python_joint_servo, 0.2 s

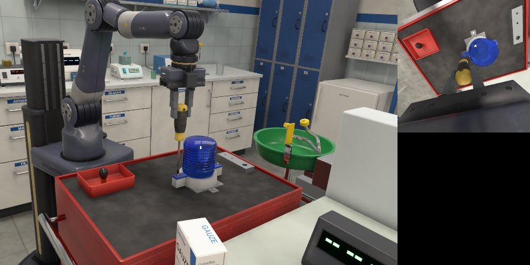R joints 4 29 57 0 95 -165, 545 -38 1109, -1 0 -100, 34 94 0, 31. Torso joints 451. Camera 1087 -727 1358, -54 78 -33, 81 59 7
arm.servo_j([0.078, 0.508, 0.992, -0.001, 1.650, -2.878])
arm.gripper.move(0.031)
torso.move(0.451)

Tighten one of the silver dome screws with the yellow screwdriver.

arm.servo_j([0.076, 0.514, 0.990, -0.001, 1.646, -2.388])
arm.gripper.move(0.021)
